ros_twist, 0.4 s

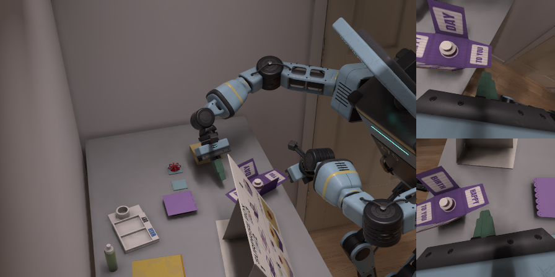R 610 -286 844, -4 64 -77, 100 9 3, 0. L 393 -182 844, 1 -63 -78, -100 -8 5, 0. Base. Camera 1202 981 1993, -32 -75 -58, -91 41 -3

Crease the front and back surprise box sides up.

right_twist: {linear: {x: 0.045, y: 0.144, z: -0.031}, angular: {x: 0.07, y: -0.28, z: 0.00}}
right_gripper: {position: 0.000}
left_twist: {linear: {x: -0.047, y: -0.140, z: -0.032}, angular: {x: -0.08, y: 0.29, z: 0.00}}
left_gripper: {position: 0.000}
cmd_vel: {linear: {x: 0.000, y: 0.000}, angular: {z: 0.000}}
